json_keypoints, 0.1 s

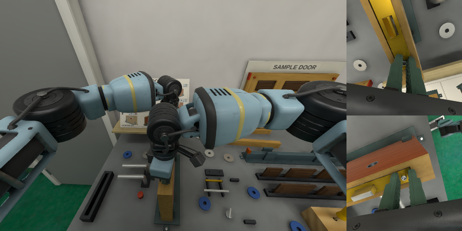R 346 31 1058, -1 1 -100, -99 15 1, 15. L 553 30 1057, 0 0 -100, 54 84 0, 7. Base. Head 2 35. Camera 139 2 1430, 82 3 -57, 3 -100 0
{"right": {"points": [346.5, 29.9, 1178.0, 362.7, 28.5, 1057.8, 328.4, 33.8, 1058.2]}, "left": {"points": [553.0, 30.9, 1177.0, 560.7, 41.9, 1057.0, 545.7, 18.9, 1057.1]}, "base": [0.0, 0.0, 0.000], "head": [0.034, 0.603]}

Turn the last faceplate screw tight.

{"right": {"points": [345.8, 30.7, 1178.0, 353.8, 25.7, 1058.0, 337.2, 37.9, 1058.1]}, "left": {"points": [552.6, 32.6, 1175.0, 555.0, 53.5, 1055.0, 551.1, 11.2, 1055.0]}, "base": [0.1, 0.1, 0.000], "head": [0.034, 0.602]}
